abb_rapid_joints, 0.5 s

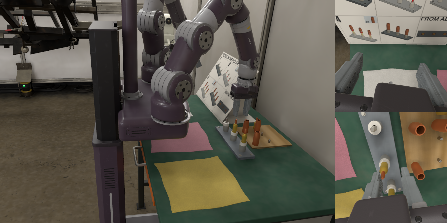R joints -27 30 6 112 0 32 -64, 389 -17 955, 0 0 -100, 100 2 0, 34. L joints 53 -19 26 129 43 32 -96, 294 366 1077, 47 3 -88, -12 -99 -9, 94. Torso joints 719. Base. Camera -97 -981 1414, 17 90 -41, 99 -16 4
T_ROB_R: MoveAbsJ [-27.4,29.6,5.9,112.4,0.2,32.2,-63.8], vmax, fine, tool0;
T_ROB_R: g_MoveTo 34.3;
T_ROB_L: MoveAbsJ [52.9,-18.9,25.9,129.4,42.8,31.8,-95.6], vmax, fine, tool0;
T_ROB_L: g_MoveTo 94.0;
Set_torso [719.1];
Set_base [0.0,0.0,0.0];

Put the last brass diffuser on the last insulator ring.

T_ROB_R: MoveAbsJ [-29.2,45.9,0.6,89.1,-0.4,44.4,-57.9], vmax, fine, tool0;
T_ROB_L: MoveAbsJ [52.9,-18.9,25.9,129.3,42.8,31.8,-95.6], vmax, fine, tool0;
